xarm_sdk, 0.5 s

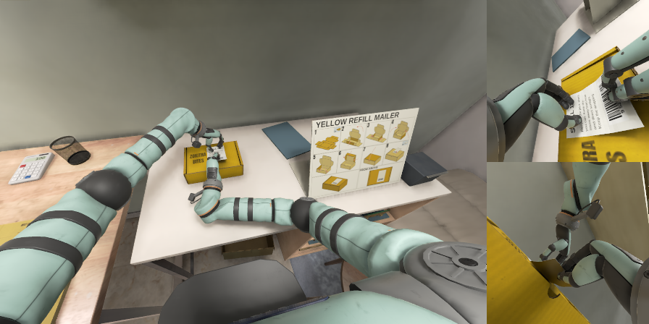R 534 -7 98, 84 -27 -47, 47 -8 88, 0, tips 13 32 104, 18 41 105, 4 43 104. L 614 -10 82, 1 0 -100, -45 89 0, 23, tips 13 -21 104, 18 -57 105, 3 -57 105. Base. Head -12 46. Camera 102 -17 575, 63 -14 -76, -21 -98 1
right.set_servo_cartesian([533.9, -7.1, 97.8, 118.3, 3.5, 74.2])
right.set_gripper_position(0)
right.move_thumb(12.7, 31.9, 104.1)
right.move_index(17.8, 41.1, 105.1)
right.move_middle(4.5, 42.7, 104.5)
left.set_servo_cartesian([613.9, -10.3, 82.1, -179.8, 0.4, -153.5])
left.set_gripper_position(240)
left.move_thumb(13.0, -21.5, 104.4)
left.move_index(17.6, -56.7, 104.9)
left.move_middle(3.4, -56.9, 104.8)
base.move(0.0, 0.0, 0.0)
head.move(-12.0, 46.0)

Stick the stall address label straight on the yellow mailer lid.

right.set_servo_cartesian([538.3, -8.1, 103.2, 118.4, 3.5, 74.2])
right.set_gripper_position(281)
right.move_thumb(12.6, 13.5, 104.1)
right.move_index(17.8, 57.8, 105.4)
right.move_middle(4.4, 58.5, 105.4)
left.set_servo_cartesian([614.0, -9.9, 76.6, -180.1, 0.2, -153.5])
left.set_gripper_position(248)
left.move_thumb(12.0, -21.3, 104.5)
left.move_index(17.6, -57.6, 105.9)
left.move_middle(3.4, -57.3, 105.5)
base.move(0.0, 0.1, 0.0)
head.move(-11.9, 46.0)
